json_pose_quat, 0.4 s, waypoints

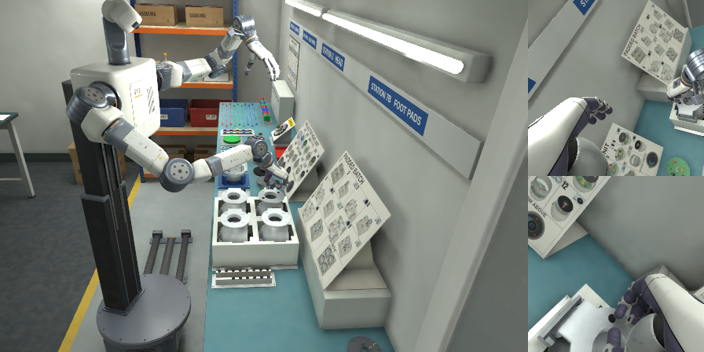R 612 111 176, -5 -2 -100, 87 49 -5, 4, tips 18 33 106, 19 60 108, 6 44 74, -10 40 66, -22 39 59. L 470 343 572, 0 0 -100, -93 38 0, 96, tips 15 21 118, 21 -114 119, 4 -115 121, -13 -115 117, -28 -113 96. Base. Camera 858 -1173 929, -20 86 -47, 97 24 4
{"right": {"position": [0.612, 0.111, 0.176], "rotation": [0.015, -0.505, -0.863, 0.023], "gripper": 0.004, "thumb": [0.018, 0.033, 0.106], "index": [0.019, 0.060, 0.108], "middle": [0.006, 0.044, 0.074], "ring": [-0.010, 0.040, 0.066], "little": [-0.022, 0.039, 0.059]}, "left": {"position": [0.470, 0.343, 0.572], "rotation": [0.002, 0.559, -0.829, 0.001], "gripper": 0.096, "thumb": [0.015, 0.021, 0.118], "index": [0.021, -0.114, 0.119], "middle": [0.004, -0.115, 0.121], "ring": [-0.013, -0.115, 0.117], "little": [-0.028, -0.113, 0.096]}, "base": [0.000, 0.000, 0.000]}

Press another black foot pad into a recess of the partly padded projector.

{"right": {"position": [0.612, 0.110, 0.157], "rotation": [0.011, -0.505, -0.863, 0.023], "thumb": [0.017, 0.032, 0.106], "middle": [0.006, 0.043, 0.074], "ring": [-0.010, 0.040, 0.065], "little": [-0.021, 0.039, 0.059]}, "left": {"index": [0.021, -0.115, 0.118], "middle": [0.004, -0.116, 0.120]}}
